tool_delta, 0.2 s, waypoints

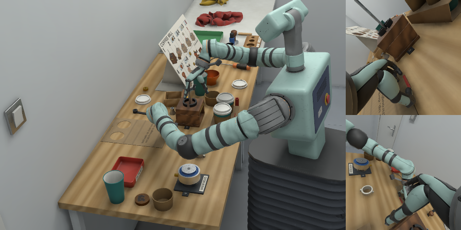R 34 977 1689, 10 95 -30, -94 0 -33, 61, tips 13 -11 103, 13 89 104, 5 36 63. L -93 1182 1691, 0 100 -1, -26 -1 -97, 26, tips 14 -13 91, 13 -65 91, 5 -36 63. Base. Camera 1182, -3 54 84, 100 6 0

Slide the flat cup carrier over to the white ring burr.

R499500500500500500501t500499500i500500500m500500500 L500499504501501500493t499495500i501505500m500500500 B500500500
